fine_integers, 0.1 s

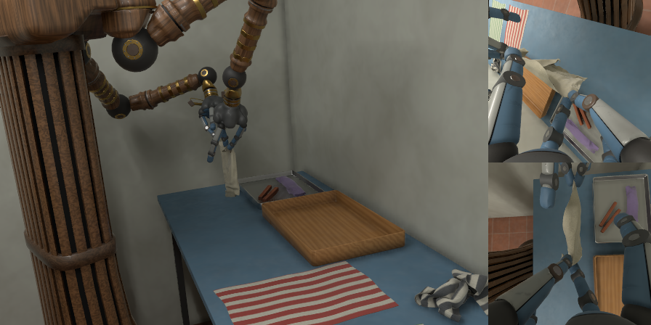R 494 -79 313, 13 43 -89, 37 -85 -36, 0, tips 0 -5 182, 116 0 177, -3 12 184, -116 0 177. L 585 98 297, -23 -49 -84, -74 65 -17, 0, tips 0 9 182, 123 0 175, 0 -7 182, -116 0 177. Base. Camera -580 -1548 725, 59 76 -26, 77 -63 -8
49424,-7908,31323,-26648,-4767,-2910,0,0,-513,18154,11599,1,17653,-290,1167,18396,-11604,-1,17653,58503,9811,29670,10459,-24545,5192,0,0,949,18205,12264,13,17495,-33,-691,18250,-11579,19,17663,0,0,0

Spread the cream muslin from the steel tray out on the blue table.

49284,-8154,30961,-26779,-6822,-3497,0,0,1681,16896,11605,1,17638,19,-2233,16300,-11574,-1,17666,58259,9659,30087,10417,-24803,5064,53,0,-1456,16744,12956,13,17036,4,2440,16333,-11616,18,17626,1,21,-2
